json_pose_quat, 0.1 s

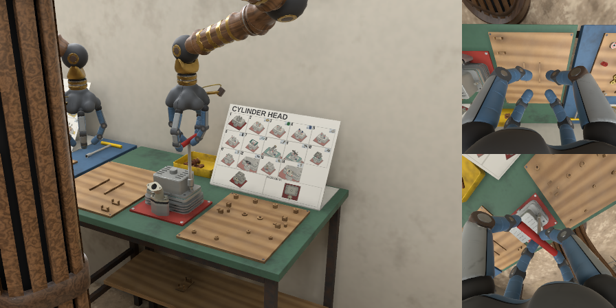R 502 196 234, 0 0 -100, -90 -45 0, 103, tips 0 -61 178, 14 0 178, 0 61 178, -13 0 178. L 309 525 189, 0 0 -100, -91 42 0, 46, tips 0 33 179, 33 0 179, 0 -33 179, -33 0 179. Base. Camera -441 -1088 807, 61 70 -36, 75 -66 0
{"right": {"position": [0.502, 0.196, 0.234], "rotation": [0.001, 0.850, -0.526, -0.001], "gripper": 0.103, "thumb": [0.000, -0.061, 0.178], "index": [0.014, 0.000, 0.178], "middle": [0.000, 0.061, 0.178], "ring": [-0.013, 0.000, 0.178]}, "left": {"position": [0.309, 0.525, 0.189], "rotation": [0.002, 0.540, -0.842, 0.000], "gripper": 0.046, "thumb": [0.000, 0.033, 0.179], "index": [0.033, 0.000, 0.179], "middle": [0.000, -0.033, 0.179], "ring": [-0.033, 0.000, 0.179]}, "base": [0.000, 0.000, 0.000]}

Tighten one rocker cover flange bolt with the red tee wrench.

{"right": {"position": [0.502, 0.195, 0.234], "rotation": [-0.001, 0.934, -0.356, -0.001], "gripper": 0.088, "thumb": [-0.001, -0.031, 0.169], "index": [-0.020, 0.000, 0.152], "middle": [0.001, 0.020, 0.164], "ring": [0.021, 0.000, 0.153]}}
